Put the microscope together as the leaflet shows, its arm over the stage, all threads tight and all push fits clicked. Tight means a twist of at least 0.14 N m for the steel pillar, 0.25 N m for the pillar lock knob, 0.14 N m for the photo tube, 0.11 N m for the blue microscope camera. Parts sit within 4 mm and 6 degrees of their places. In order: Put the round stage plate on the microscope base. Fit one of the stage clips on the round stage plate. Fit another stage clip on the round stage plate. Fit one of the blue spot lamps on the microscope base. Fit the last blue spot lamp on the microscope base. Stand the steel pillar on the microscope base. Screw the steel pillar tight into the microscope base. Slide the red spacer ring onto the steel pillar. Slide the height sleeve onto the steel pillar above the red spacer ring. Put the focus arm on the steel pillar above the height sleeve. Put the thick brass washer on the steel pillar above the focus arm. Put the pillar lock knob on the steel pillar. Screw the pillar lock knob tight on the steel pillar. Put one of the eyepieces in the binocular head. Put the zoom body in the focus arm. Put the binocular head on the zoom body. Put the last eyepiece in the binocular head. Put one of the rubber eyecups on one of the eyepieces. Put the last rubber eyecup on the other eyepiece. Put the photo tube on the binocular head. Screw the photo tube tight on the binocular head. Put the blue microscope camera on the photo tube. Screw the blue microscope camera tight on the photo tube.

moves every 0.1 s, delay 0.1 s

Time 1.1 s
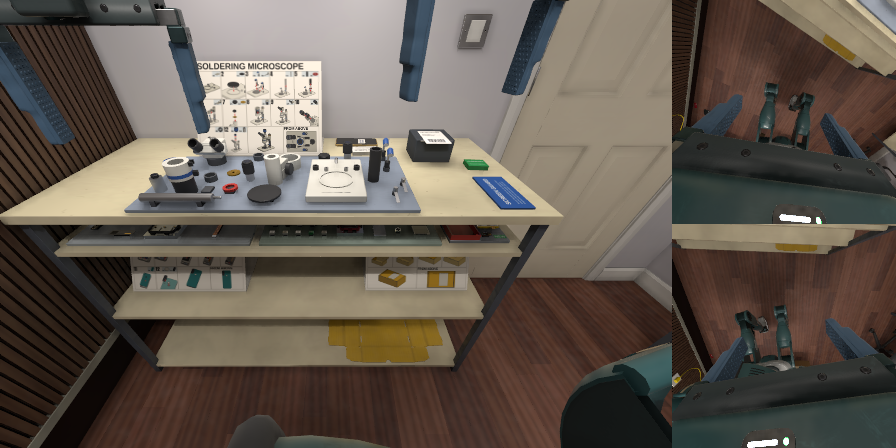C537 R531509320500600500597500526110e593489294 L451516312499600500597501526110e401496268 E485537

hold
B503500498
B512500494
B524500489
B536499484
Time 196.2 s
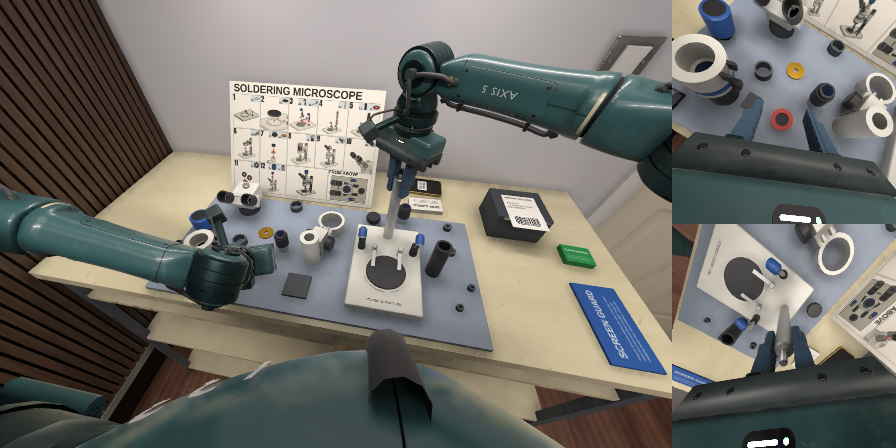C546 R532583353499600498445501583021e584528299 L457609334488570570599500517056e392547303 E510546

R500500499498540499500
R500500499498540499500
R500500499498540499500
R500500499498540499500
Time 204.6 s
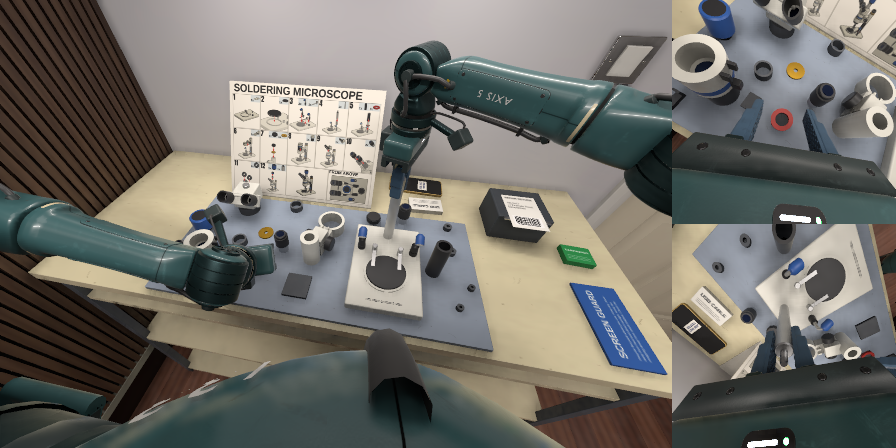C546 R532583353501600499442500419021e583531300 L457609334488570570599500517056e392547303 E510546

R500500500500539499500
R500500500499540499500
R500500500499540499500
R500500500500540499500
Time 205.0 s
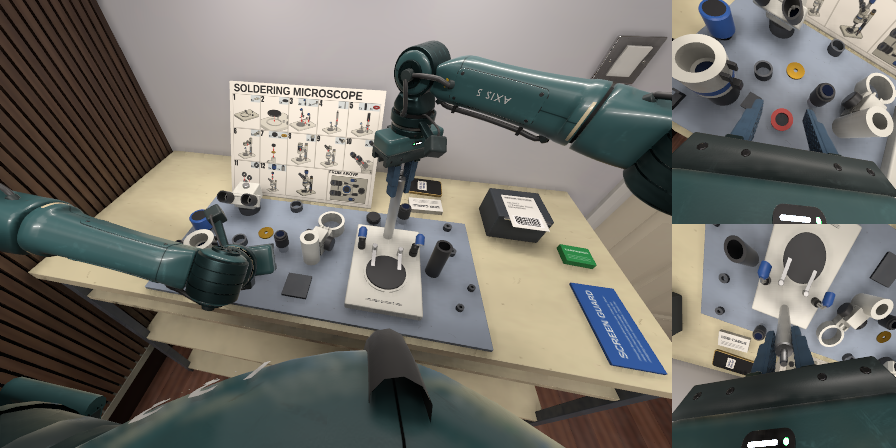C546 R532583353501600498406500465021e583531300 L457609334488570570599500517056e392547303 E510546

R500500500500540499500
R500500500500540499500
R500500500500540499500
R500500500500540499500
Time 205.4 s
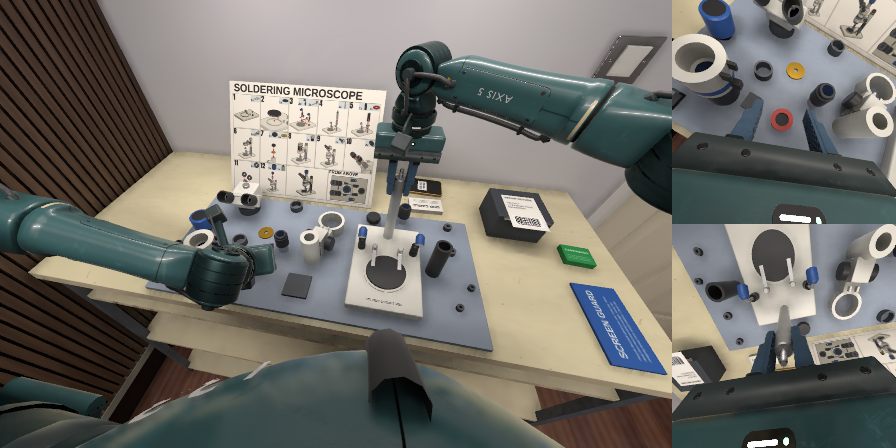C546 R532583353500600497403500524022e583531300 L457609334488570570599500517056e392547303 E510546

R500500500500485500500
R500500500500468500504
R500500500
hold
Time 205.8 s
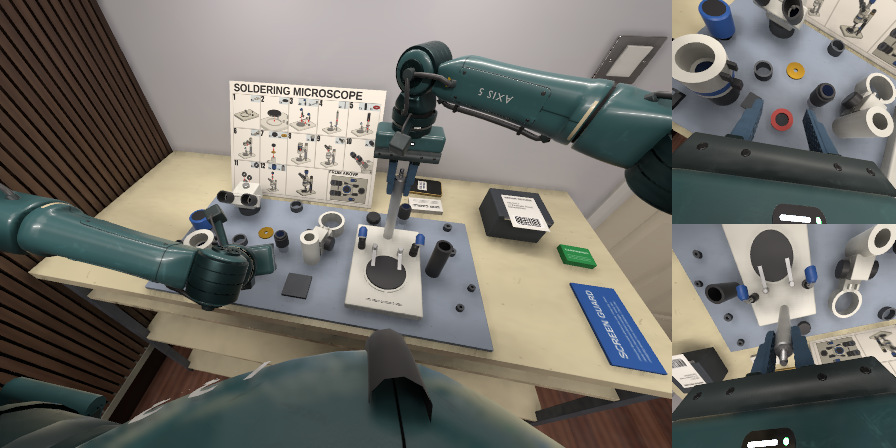C546 R532583353500600497402500519022e583531300 L457609334488570570599500517056e392547303 E510546

hold
R500500500500500500514
R500500500500500500513
hold
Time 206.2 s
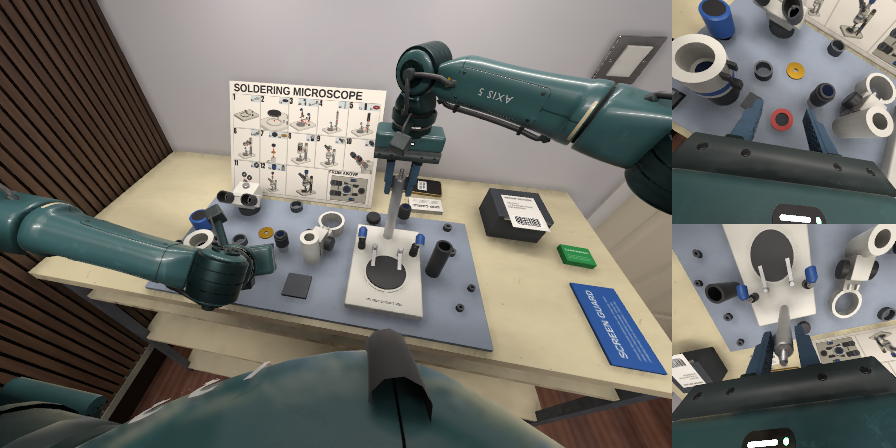C546 R532583353500600497402500519034e583531300 L457609334488570570599500517056e392547303 E510546

hold
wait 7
R500500500500493500500
R500500500500481500500
R500500500500472500500
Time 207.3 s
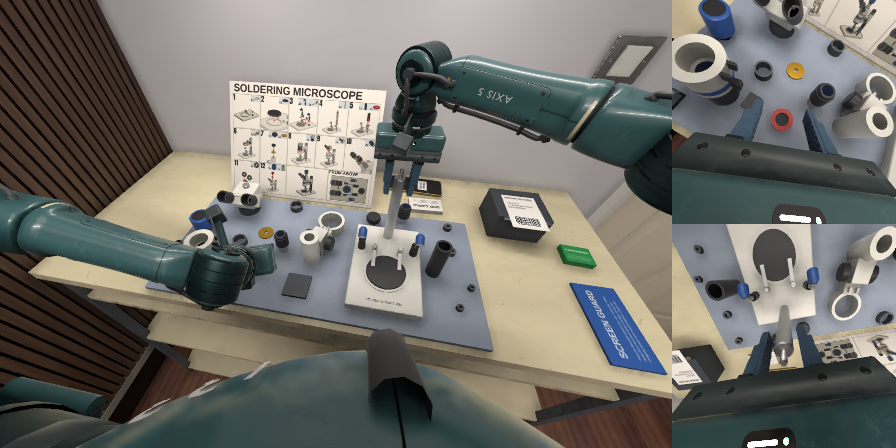C546 R532583353500600497401500511034e583531300 L457609334488570570599500517056e392547303 E510546

R500500500500469501500
R500500500500469501500
R501500500500469500500
R500500500500469500500
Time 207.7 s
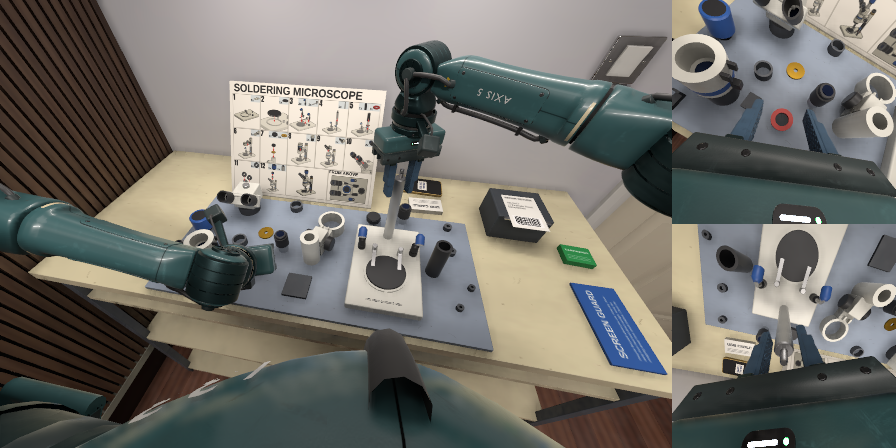C546 R532583353500600497406499466034e583532300 L457609334488570570599500517056e392547303 E510546

R500500500500469501500
R500500500500469501500
R500500500501476500500
R500500500501489500500
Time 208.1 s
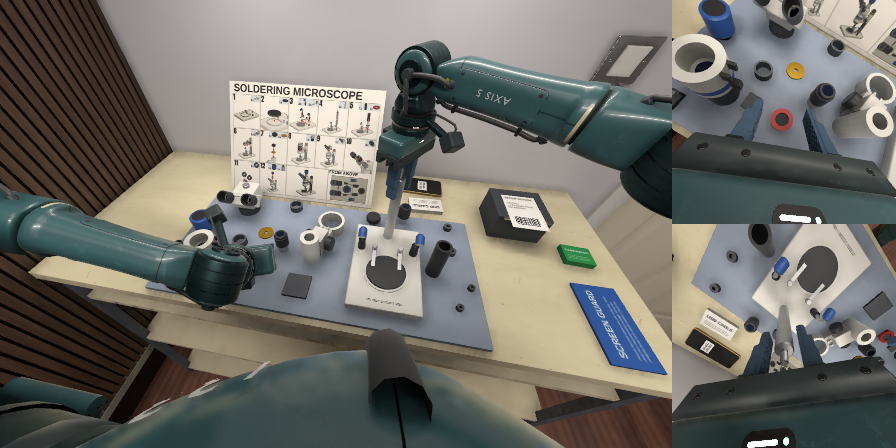C546 R532583353501600498431499428034e583532300 L457609334488570570599500517056e392547303 E510546

R500500501500498500500
hold
R500500500
hold
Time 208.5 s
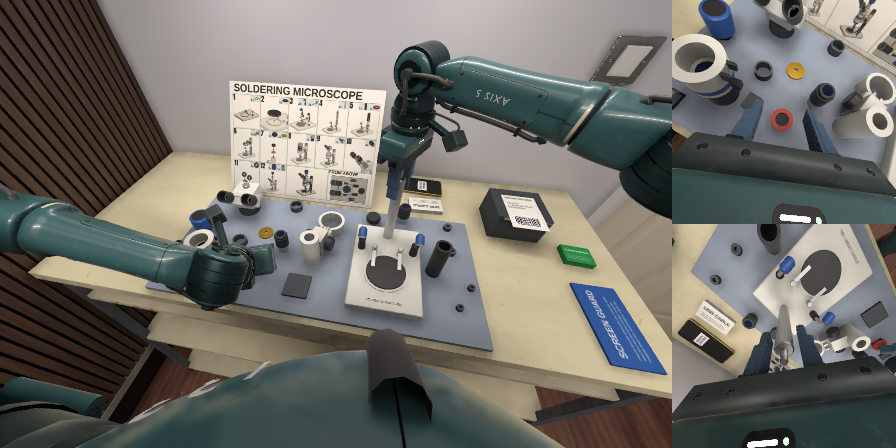C546 R532583353501600498435499424034e583532300 L457609334488570570599500517056e392547303 E510546

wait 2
R500500500500500500493
hold
R500500500500500500493
hold
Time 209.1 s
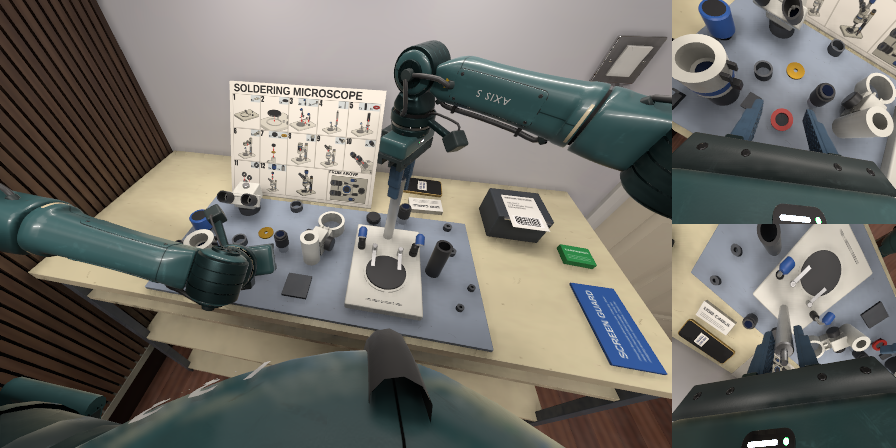C546 R532583353501600498435499424023e583532300 L457609334488570570599500517056e392547303 E510546

R500500500500500500493
hold
R500500500500500500493
R500500500500500500504
hold
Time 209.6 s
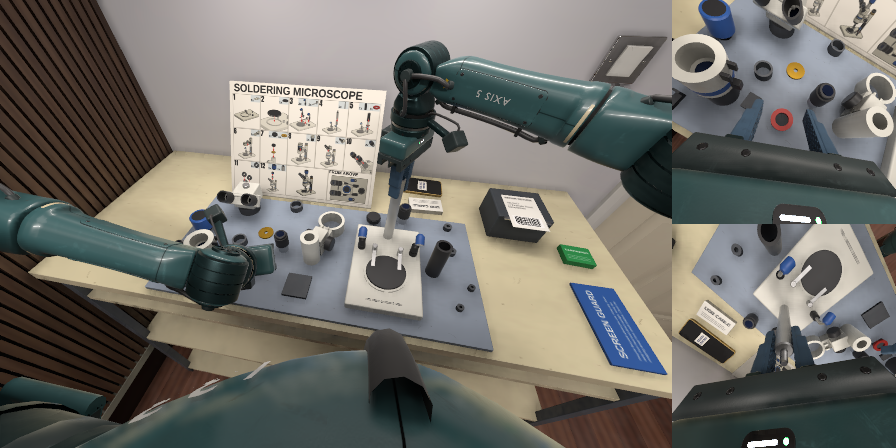C546 R532583353501600499435500424022e583532300 L457609334488570570599500517056e392547303 E510546

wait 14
R500500500500502500500
R500500500500507500500
R500500500500510500500
R500500500500510500500
R500500500500507500500
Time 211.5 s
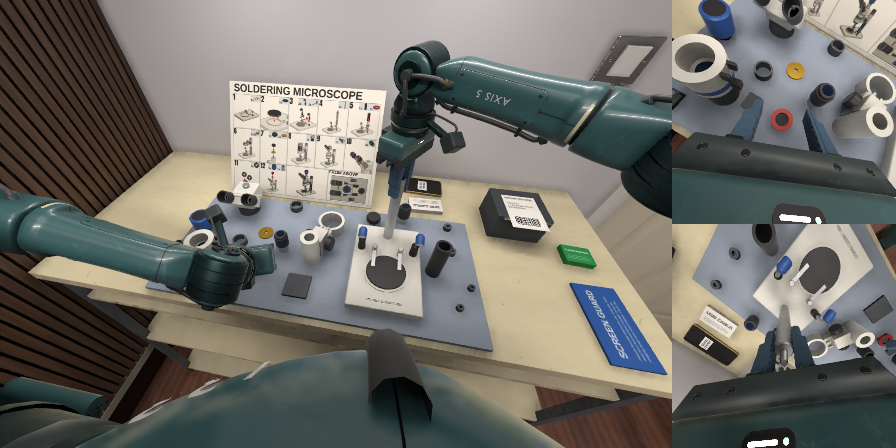C546 R532583353501600499429500430022e583532300 L457609334488570570599500517056e392547303 E510546

R500500500500505500500
R500500500500504500500
R500500500500504500500
R501500500500504500500
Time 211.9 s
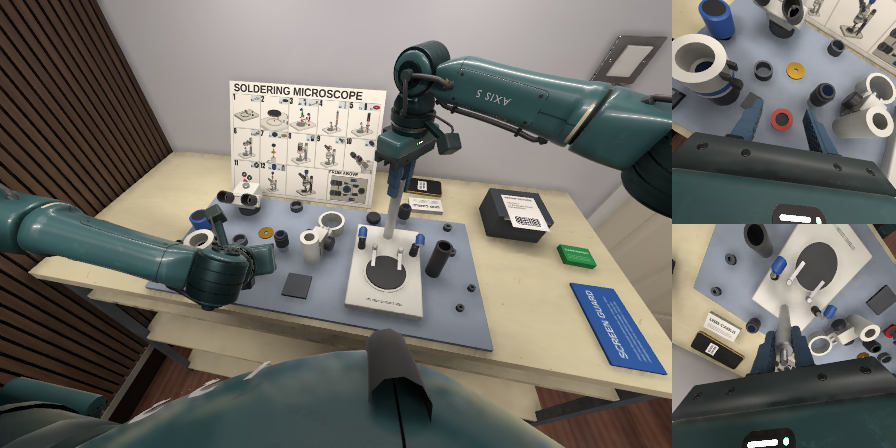C546 R532583353501600499424500436022e583532300 L457609334488570570599500517056e392547303 E510546

R500500500500504500500
R500500500499504500500
R500500500500504500500
R500500500500505500500
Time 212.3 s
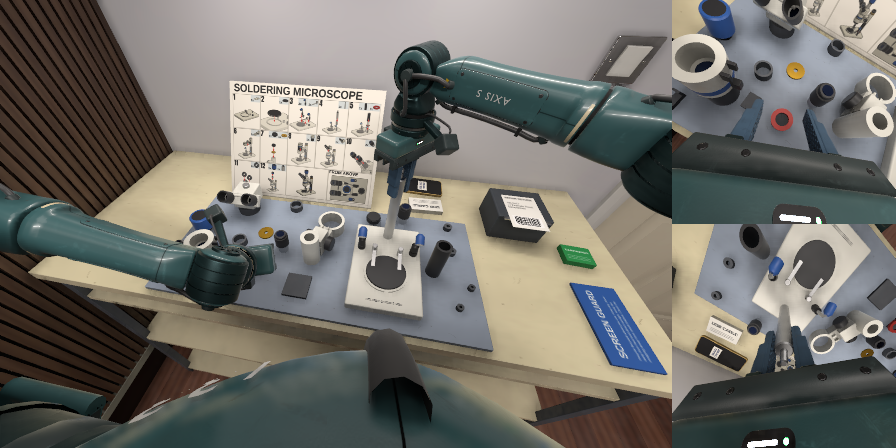C546 R532583353501600498420500440022e583532300 L457609334488570570599500517056e392547303 E510546

R500500500500508500500
R500500500500511500500
R500500500500511500500
R500500500500511500500
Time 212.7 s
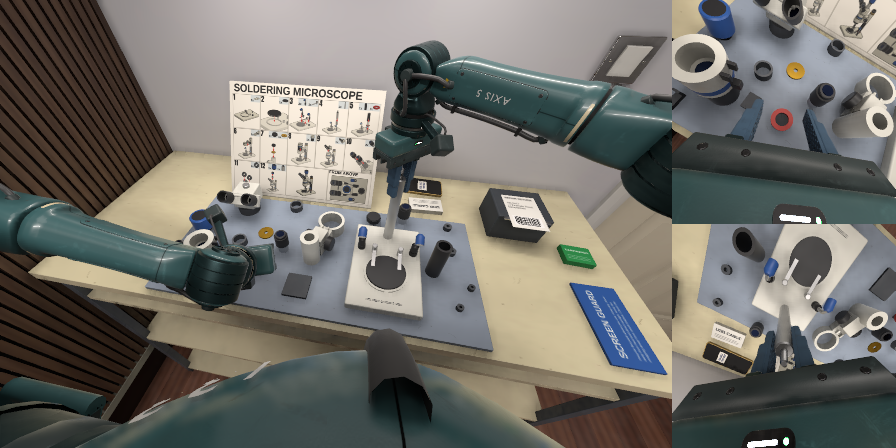C546 R532583353501600498414500449022e583532300 L457609334488570570599500517056e392547303 E510546

R500500500500512500500
R500500500500510500500
R500500500500507500500
R500500500500505500500
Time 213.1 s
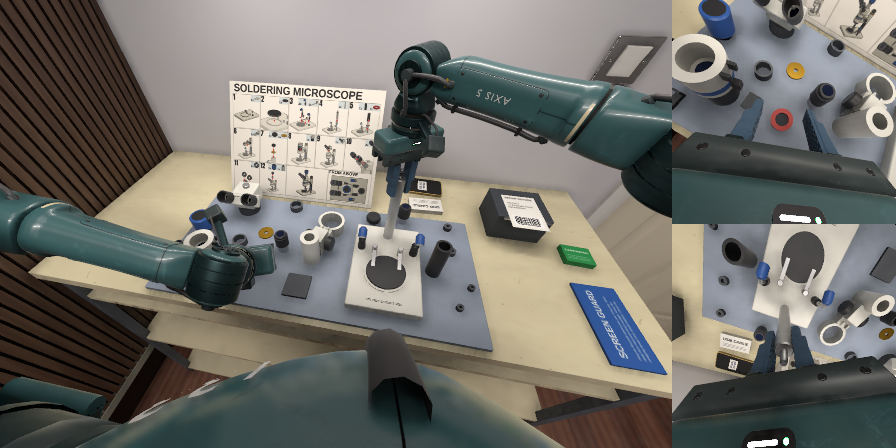C546 R532583353501600498407500463022e583532300 L457609334488570570599500517056e392547303 E510546

R500500500500504500500
R500500500500504500500
R500500500500504500500
R500500500500504500500
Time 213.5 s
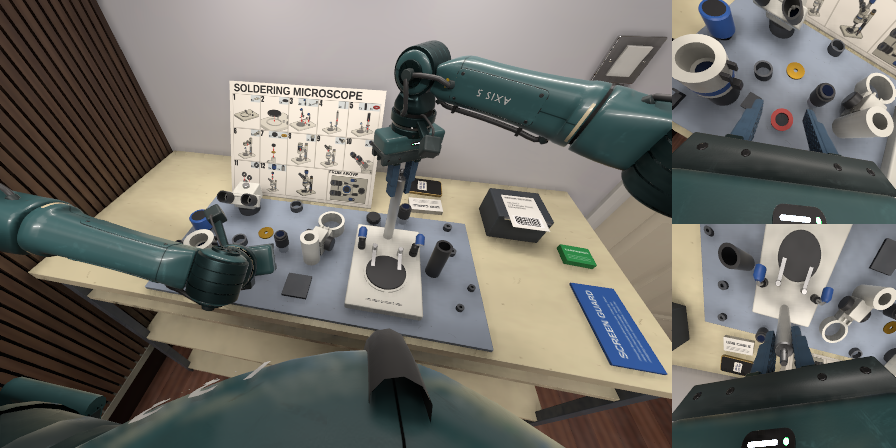C546 R532583353501600498405500469022e583532300 L457609334488570570599500517056e392547303 E510546

R500500500500504500500
R500500500500504500500
R500500500500505500500
R500500500500508500500
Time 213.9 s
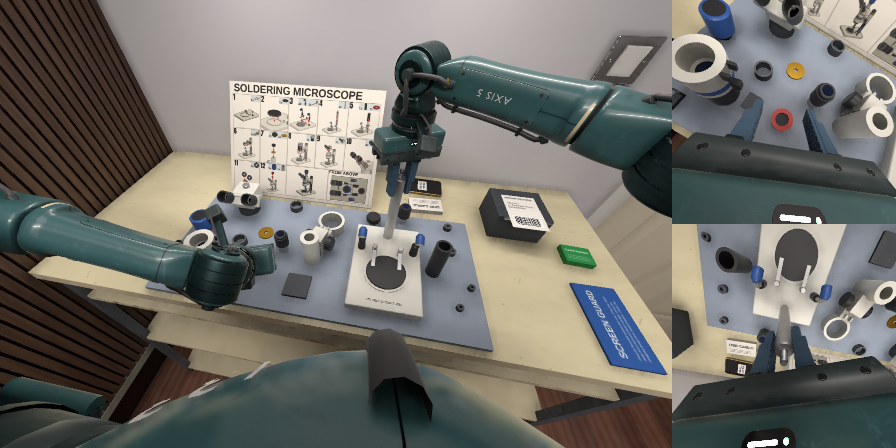C546 R532583353501600498403500474022e583532300 L457609334488570570599500517056e392547303 E510546

R500500500500510500500
R500500500500511500500
R500501500499512500500
R500501500499512500500
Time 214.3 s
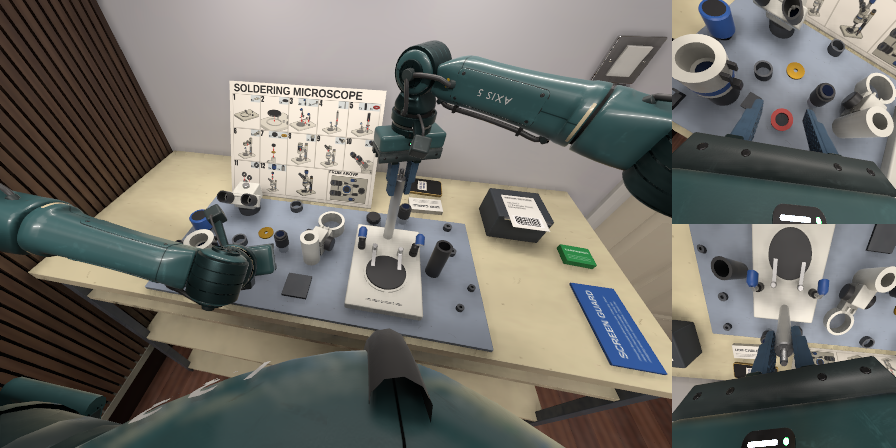C546 R532583353500600498401500487021e583532300 L457609334488570570599500517056e392547303 E510546

R500501500500510500500
R500500500500506500500
R501500500500504500500
R500500500500504500500
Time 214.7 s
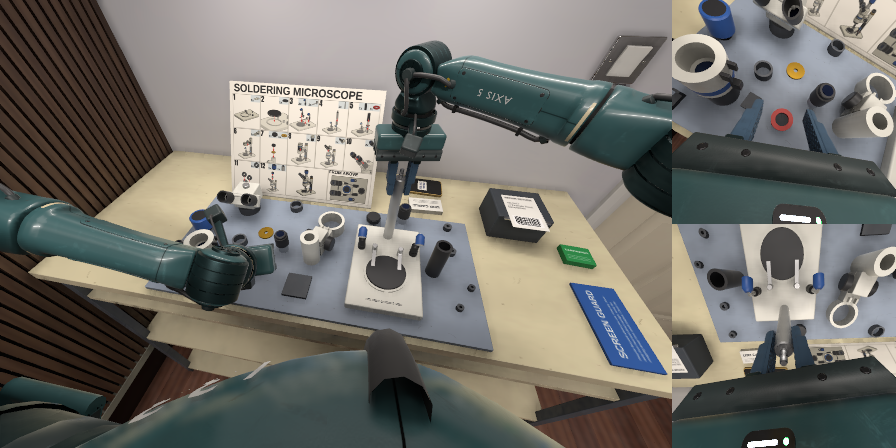C546 R532583353500600497400500500022e583532300 L457609334488570570599500517056e392547303 E510546

R500500500500504500500
R500500500500504499500
R500500500500504500500
R500500500500504500500
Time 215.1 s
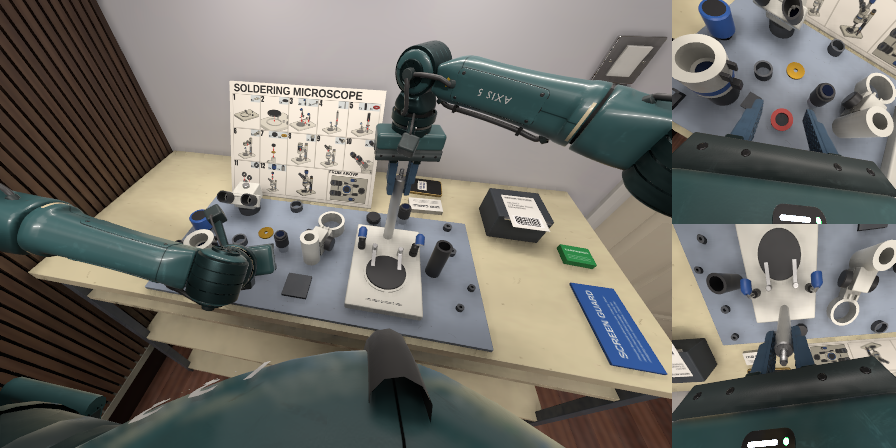C546 R532583353500600497400500506022e583532300 L457609334488570570599500517056e392547303 E510546

R500500500500504499500
hold
R501500500500502500500
hold
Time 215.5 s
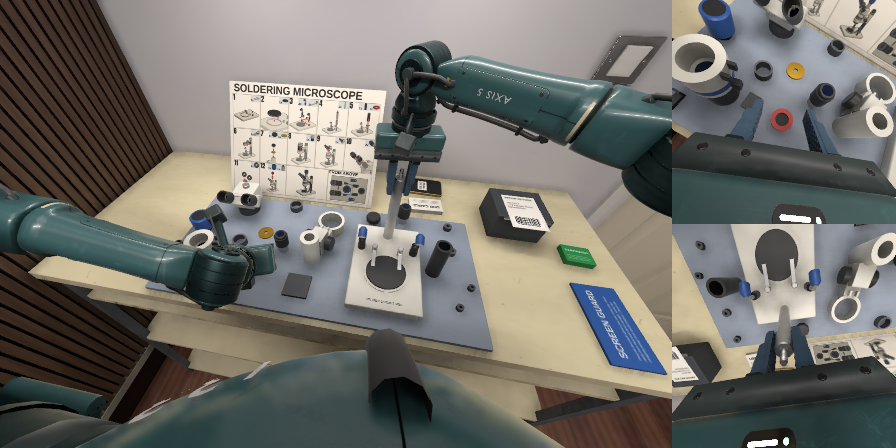C546 R532583353500600497401500511022e583531300 L457609334488570570599500517056e392547303 E510546

hold
R500500501500502499500
R500500500500514499500
R500500500500526499500
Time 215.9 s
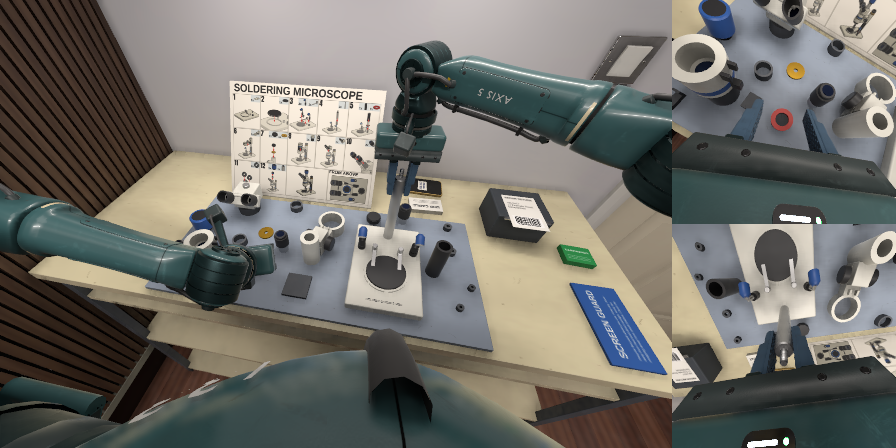C546 R532583353500600497401500512022e583532300 L457609334488570570599500517056e392547303 E510546

R500501500500532499500
R500501500500533499500
R501500500500533499500
R501500500500533498500
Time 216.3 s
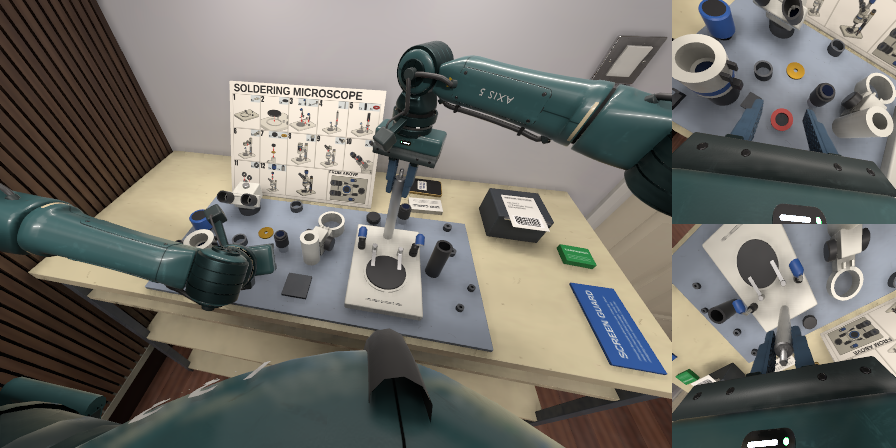C546 R532583353499600497415500553022e583531299 L457609334488570570599500517056e392547303 E510546

R501500500499533498500
R501500500499533499500
R501500500499533499500
R500500500499533498500
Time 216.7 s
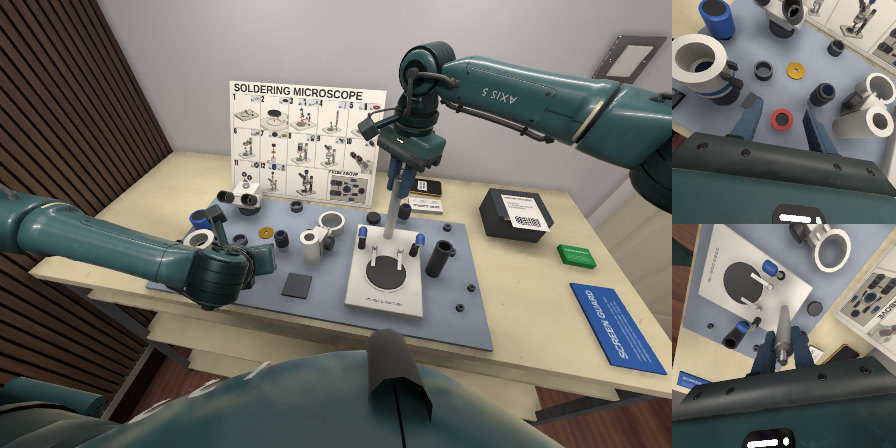C546 R532583353497600498450500586022e584531299 L457609334488570570599500517056e392547303 E510546

R499500500499534498500
R499500500499533499500
R500500500498533499500
R500500500498533499500
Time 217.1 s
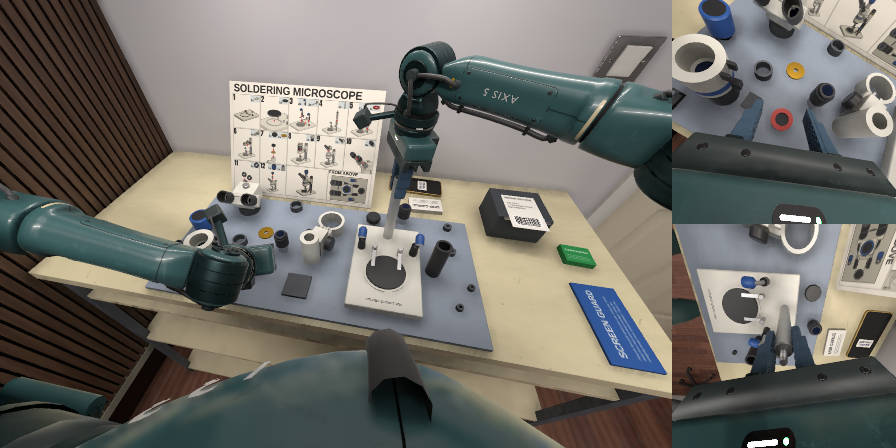C546 R531583353498600499496501600022e585530299 L457609334488570570599500517056e392547303 E510546

R500500500498531499500
R500500500498520499500
hold
hold
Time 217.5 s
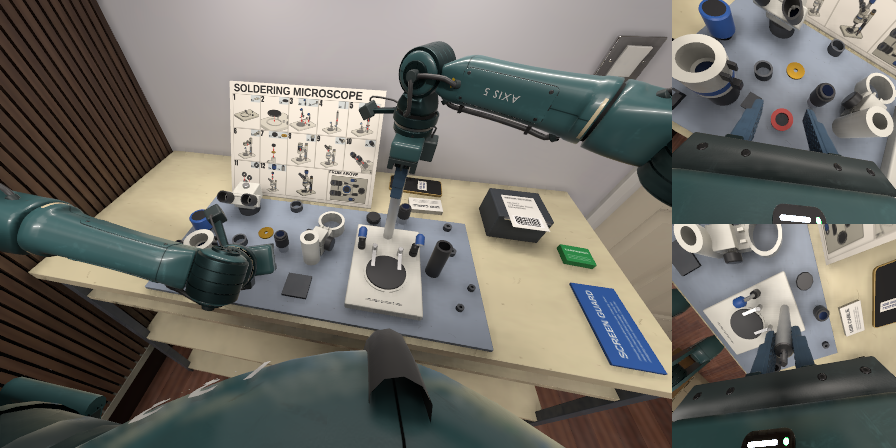C546 R532583353498600500536501593022e584530299 L457609334488570570599500517056e392547303 E510546

hold
R500500500500500500515
R500500500500500500512
hold
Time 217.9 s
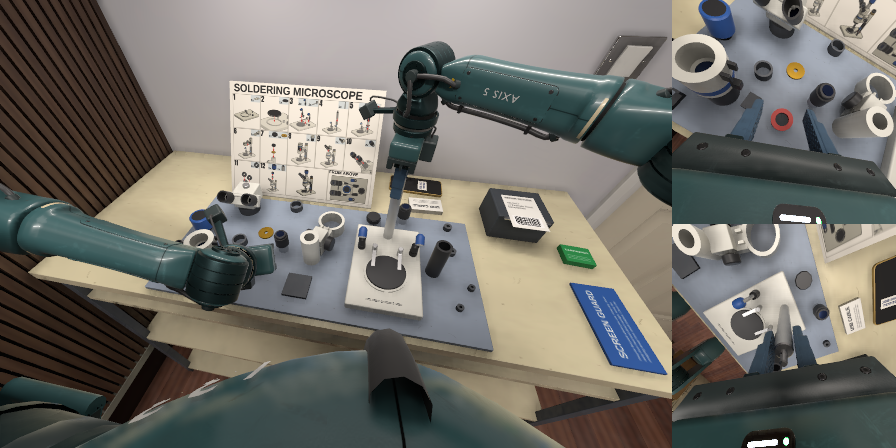C546 R532583353498600500537500593030e585530299 L457609334488570570599500517056e392547303 E510546

hold
hold
hold
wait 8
R500500500500493500500
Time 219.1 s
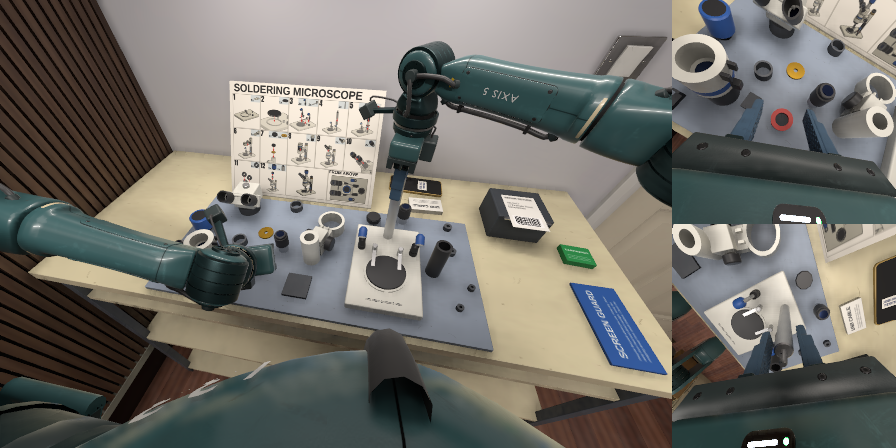C546 R531583353498600499537501593034e584530299 L457609334488570570599500517056e392547303 E510546

R500500500500481500500
R500500500500472500500
R500500500500469501500
R500500500500469501500
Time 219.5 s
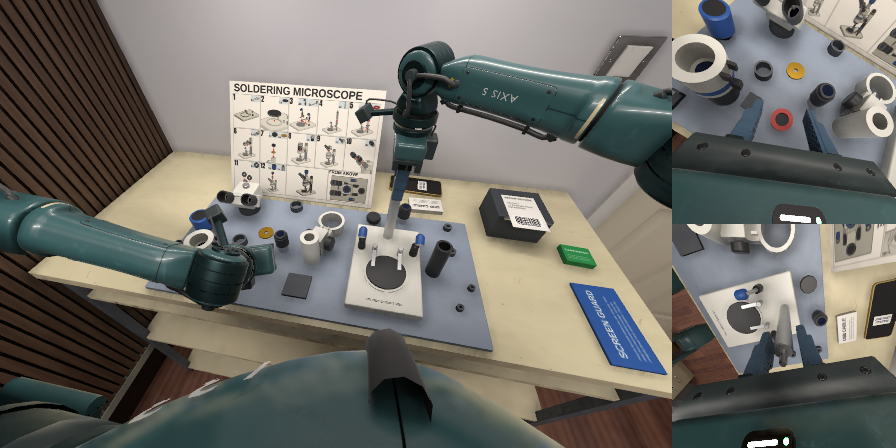C546 R532583353499600499514501599034e584530299 L457609334488570570599500517056e392547303 E510546

R501500500500469500500
R500500500500469500500
R500500499500469501500
R500500499501470501500
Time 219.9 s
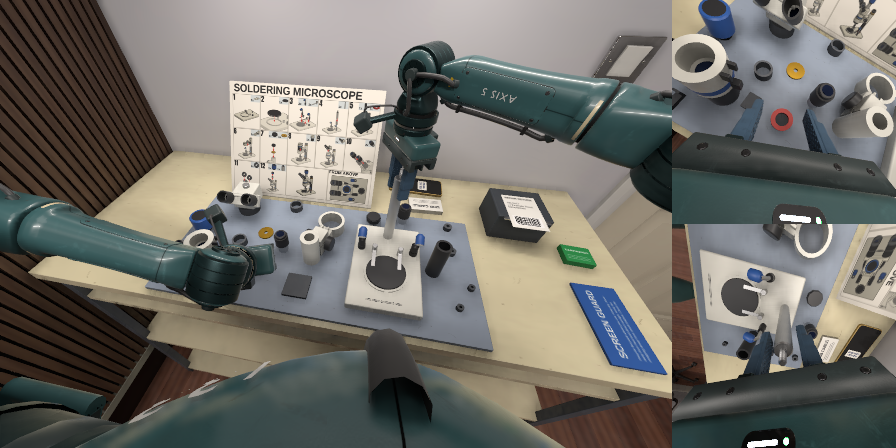C546 R532583353498600498467501594034e584531299 L457609334488570570599500517056e392547303 E510546

R501500500501470500500
R500500500500469500500
R500500500500469500500
R500500500500469501500
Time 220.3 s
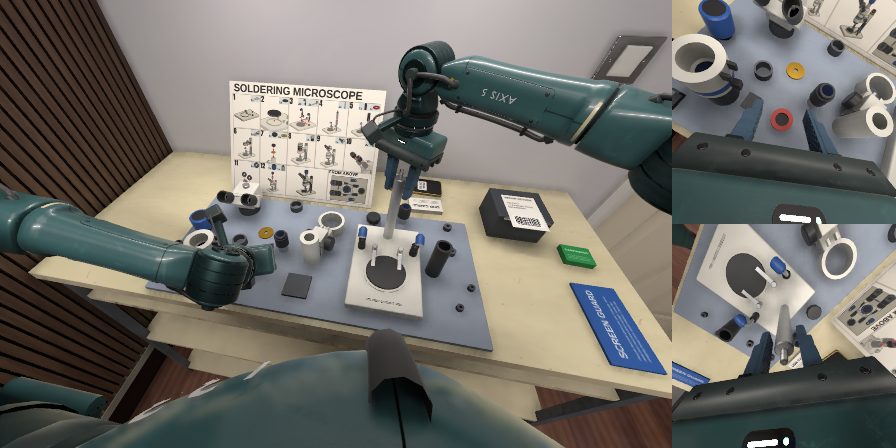C546 R532583353498600498429500570034e584531299 L457609334488570570599500517056e392547303 E510546

R500500500500469501500
R500501500500469500500
R500500500500469500500
R500500500500469500500
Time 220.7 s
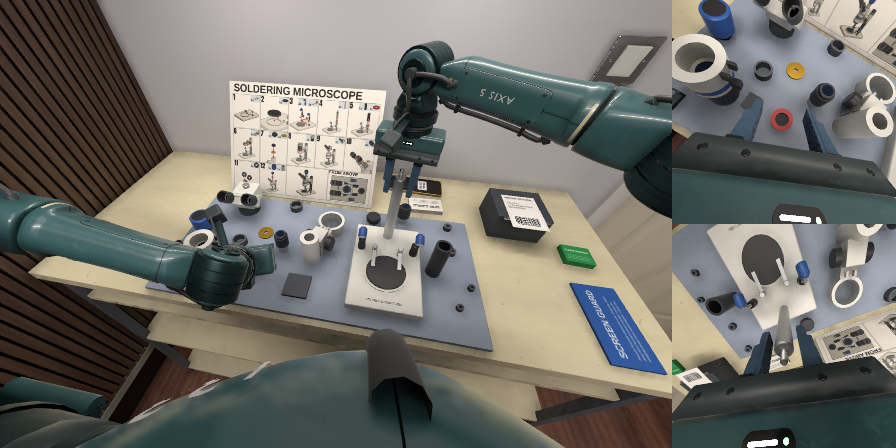C546 R532583353499600497405500530034e583532300 L457609334488570570599500517056e392547303 E510546

R500500500501470501500
R499500500501470501500
R500500500500469500500
R500500500500469500500
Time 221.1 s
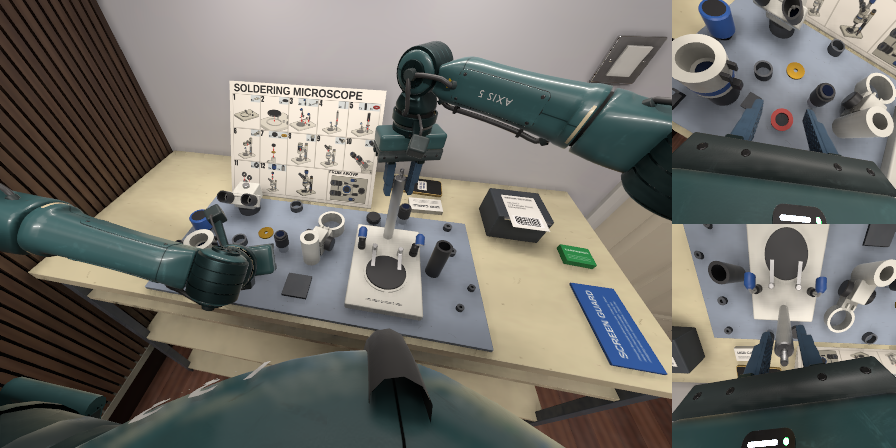C546 R532583353499600498401499485034e583532300 L457609334488570570599500517056e392547303 E510546

R500500500500469501500
R500500500500469501500
R500500501500469500500
R500500500500469500500
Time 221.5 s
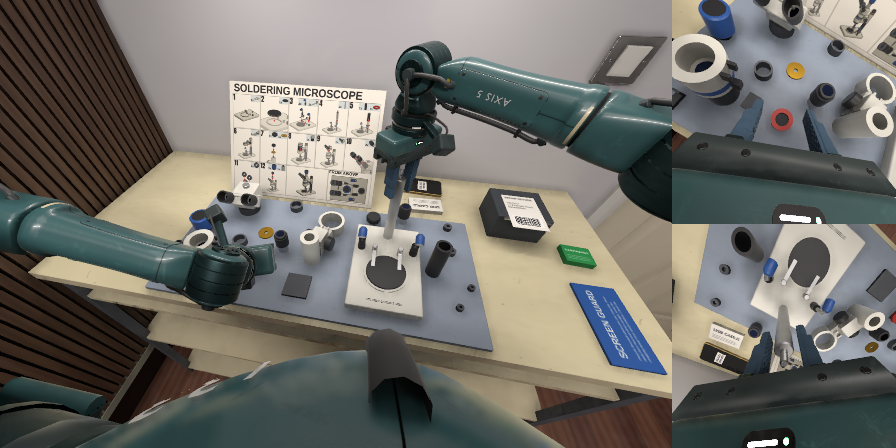C546 R532583353500600497419498442034e583533300 L457609334488570570599500517056e392547303 E510546

R500500500500469500500
R501500500500469500500
R500500500500470501500
R500500500500470501500
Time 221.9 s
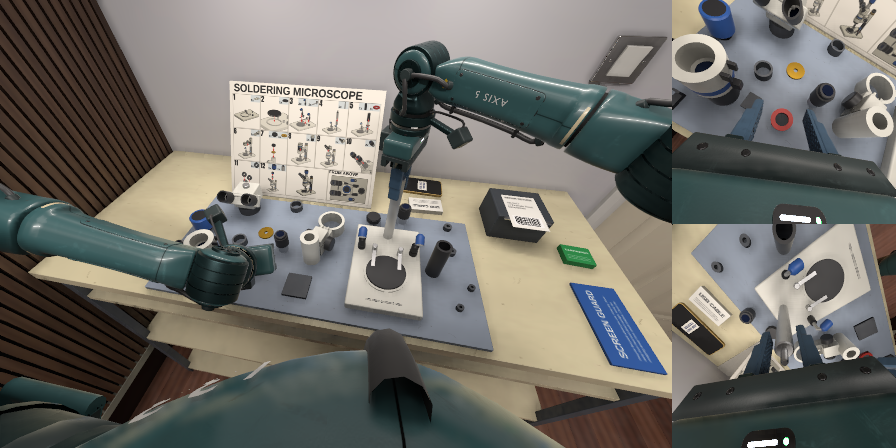C546 R532583353501600498454498411034e582533300 L457609334488570570599500517056e392547303 E510546

R501500500500469501500
R501500500500469500500
R500500500501469500500
R499500500501469501500
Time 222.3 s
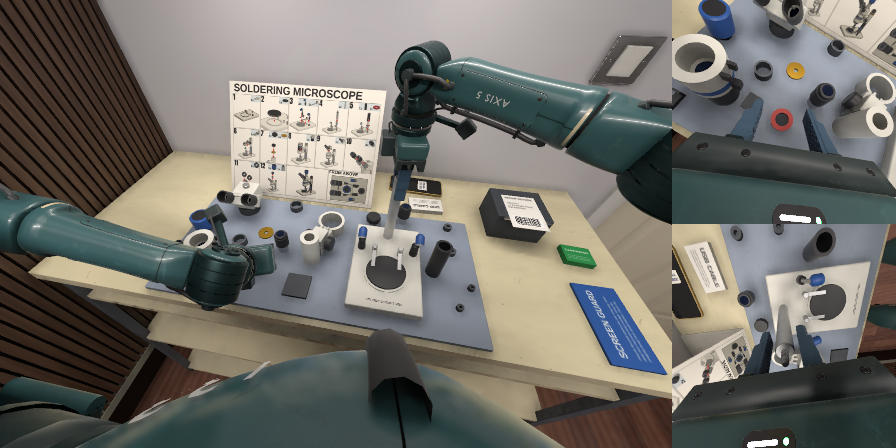C546 R532583353501600498498498400034e583533300 L457609334488570570599500517056e392547303 E510546

R500500500500469501500
R500500500500469500500
R500500500500469500500
R499500500500470500500
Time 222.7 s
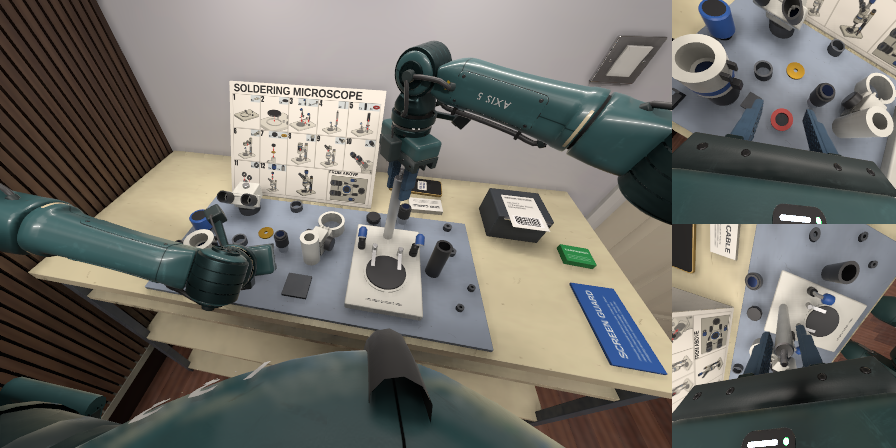C546 R532583353501600499543499410034e583534300 L457609334488570570599500517056e392547303 E510546

R500500500500470500500
R500500500500469501500
R500500500500469501500
R500500500500469500500
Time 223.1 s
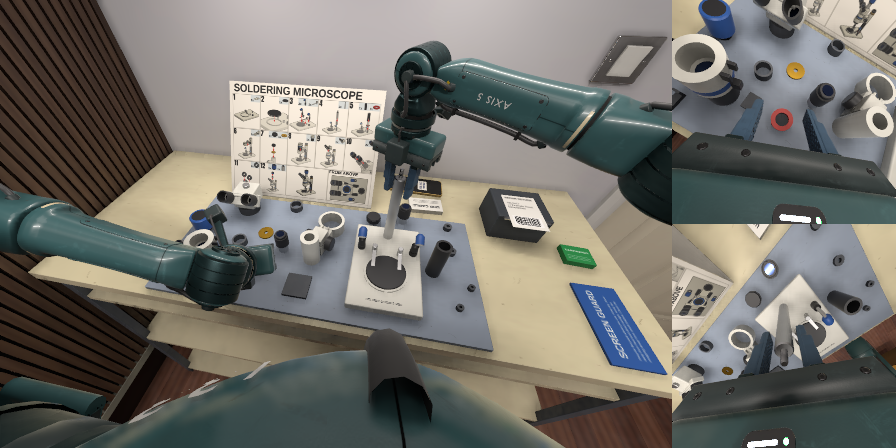C546 R532583353501600500579499439034e584534300 L457609334488570570599500517056e392547303 E510546

R500500500500469500500
R500500500500469500500
R500500501500470500500
R500500501500470501500
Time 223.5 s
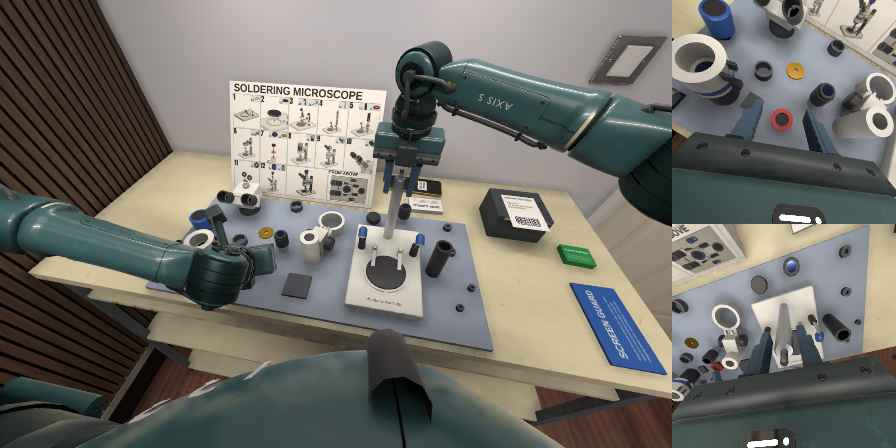C546 R532583353500600500598500481034e584534299 L457609334488570570599500517056e392547303 E510546

R500500500500476501500
R500500500500488500500
hold
R500500500
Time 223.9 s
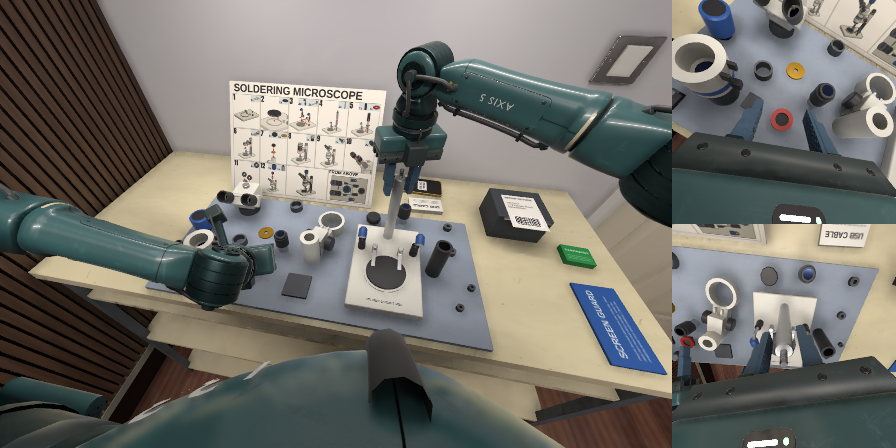C546 R532583353499600500599501514034e584534299 L457609334488570570599500517056e392547303 E510546

hold
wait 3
R500500500500500500493
hold
R500500500500500500493
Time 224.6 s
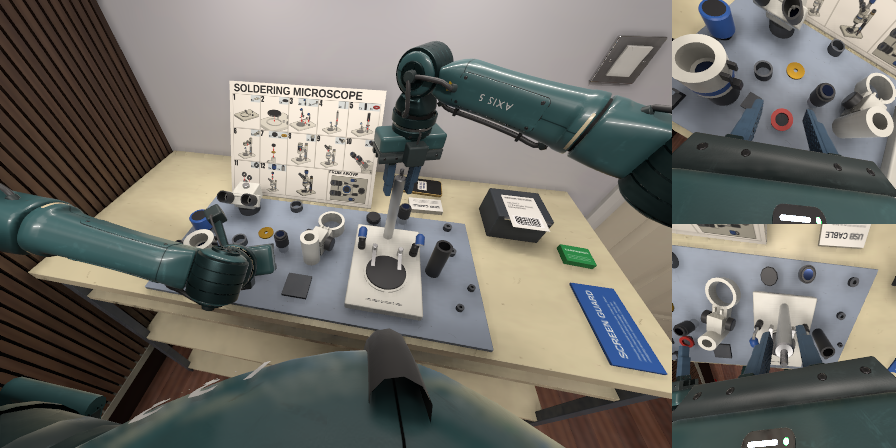C546 R532583353500600500599500514029e584534299 L457609334488570570599500517056e392547303 E510546

hold
R500500500500500500493
hold
R500500500500500500493
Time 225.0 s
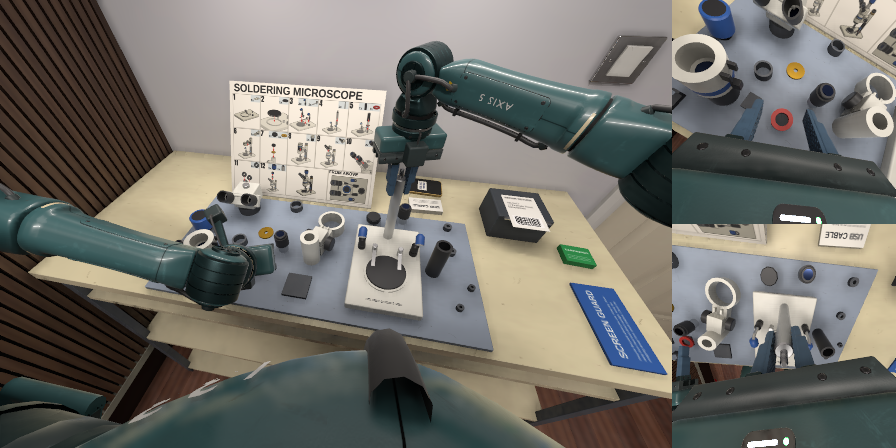C546 R532583353500600500599500514021e584534299 L457609334488570570599500517056e392547303 E510546

R500500500500500500504
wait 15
R500500500500509500500
R500500500500524500500
R500500500500535500500
R500500500500533500500
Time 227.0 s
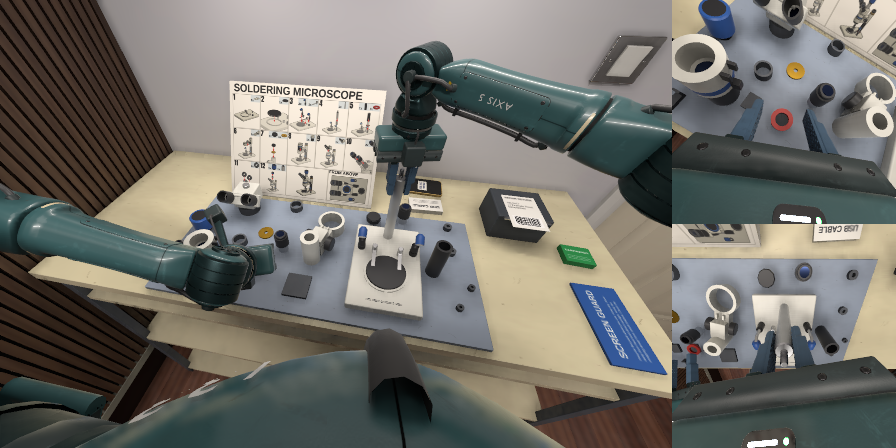C546 R532583353500600500600500498022e584534299 L457609334488570570599500517056e392547303 E510546

R500500499500524500500
R500500500500516500500
R500500500500497500500
hold
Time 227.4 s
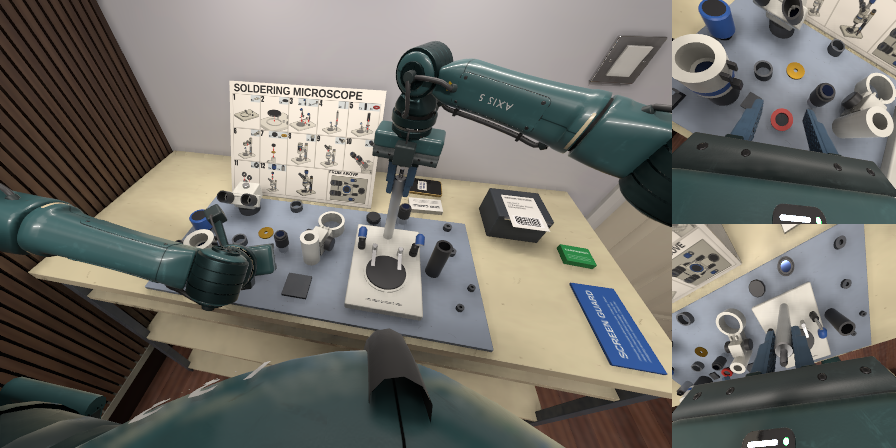C546 R532583353500600500592500462022e584534299 L457609334488570570599500517056e392547303 E510546

hold
hold
hold
R500500500500500500514
R500500500500500500513
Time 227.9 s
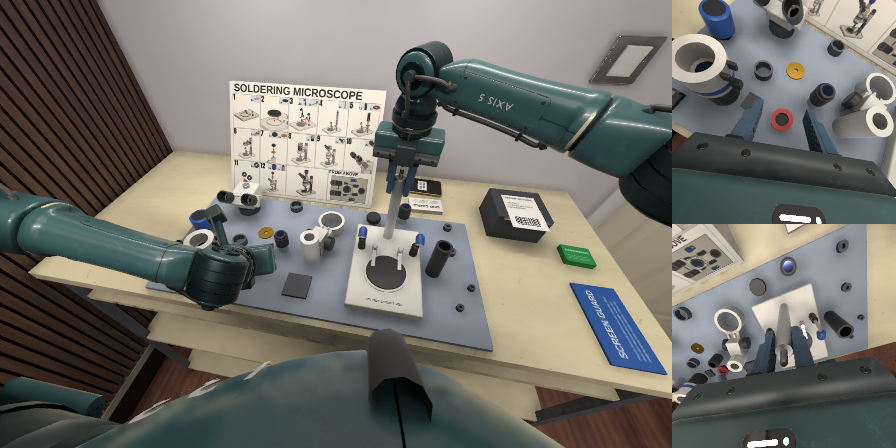C546 R532583353500600500595500469022e584534299 L457609334488570570599500517056e392547303 E510546

hold
hold
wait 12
R500500500499500500500
hold
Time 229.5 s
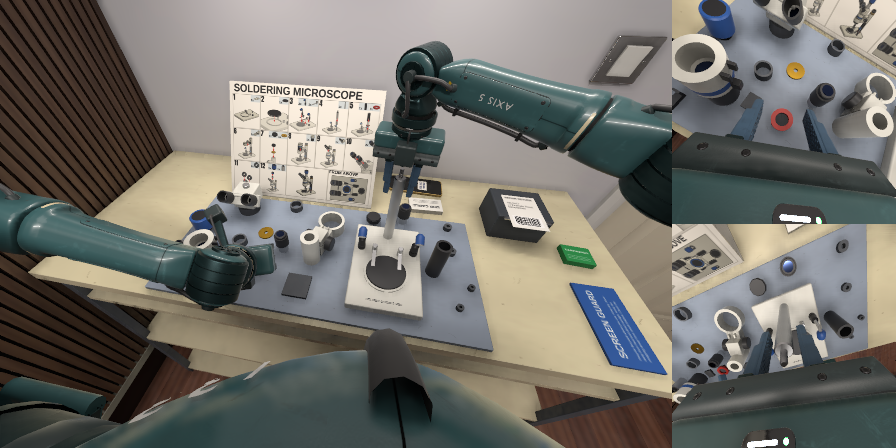C546 R532583353500600500595500469035e584534299 L457609334488570570599500517056e392547303 E510546

R500501500499500501500
hold
hold
hold
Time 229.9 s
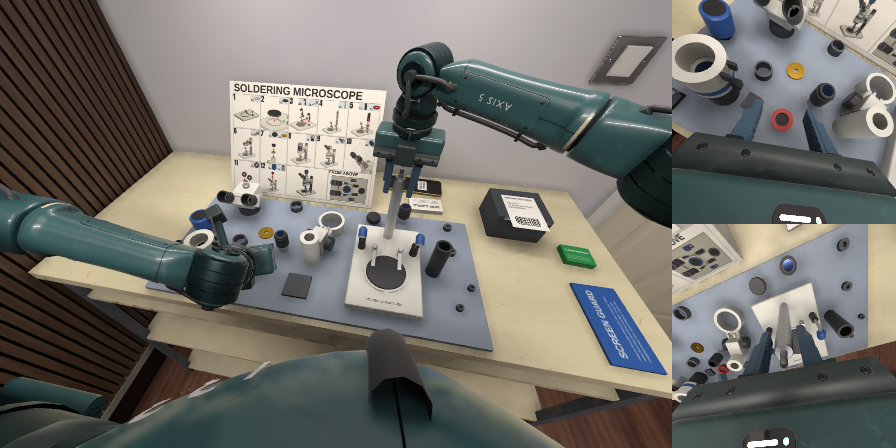C546 R532583353499600499595500469035e584535300 L457609334488570570599500517056e392547303 E510546

hold
R500499500500499500500
hold
R500500500500499500500
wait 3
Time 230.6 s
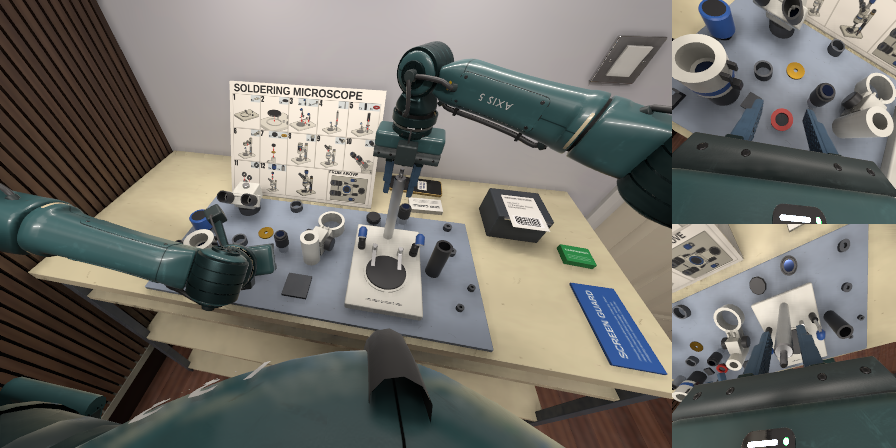C546 R532583353499600499595500470035e584535300 L457609334488570570599500517056e392547303 E510546

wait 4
R500500499500500500493
hold
R500500500500500500493
hold
R500500500500500500493
